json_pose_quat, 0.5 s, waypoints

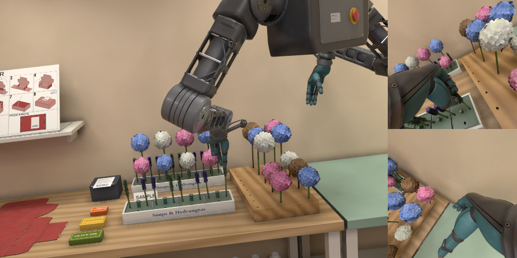R 250 -395 340, -25 49 -84, 77 -43 -48, 96, tips 15 -12 123, 21 106 124, 4 106 125, -13 107 122. L 343 94 177, 0 -4 -100, -84 54 -2, 8, tips 15 -32 124, 24 -57 126, 6 -54 125, -10 -41 62. Base. Camera -635 1067 617, 74 -64 -21, -67 -74 -11
{"right": {"position": [0.250, -0.395, 0.340], "rotation": [0.287, -0.844, -0.452, -0.003], "gripper": 0.096, "thumb": [0.015, -0.012, 0.123], "index": [0.021, 0.106, 0.124], "middle": [0.004, 0.106, 0.125], "ring": [-0.013, 0.107, 0.122]}, "left": {"position": [0.343, 0.094, 0.177], "rotation": [0.011, 0.477, -0.879, 0.019], "gripper": 0.008, "thumb": [0.015, -0.032, 0.124], "index": [0.024, -0.057, 0.126], "middle": [0.006, -0.054, 0.125], "ring": [-0.010, -0.041, 0.062]}, "base": [0.000, 0.000, 0.000]}

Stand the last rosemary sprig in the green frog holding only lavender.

{"left": {"position": [0.345, 0.093, 0.166], "rotation": [0.011, 0.477, -0.879, 0.020], "gripper": 0.005, "thumb": [0.015, -0.035, 0.124], "index": [0.023, -0.054, 0.125]}}
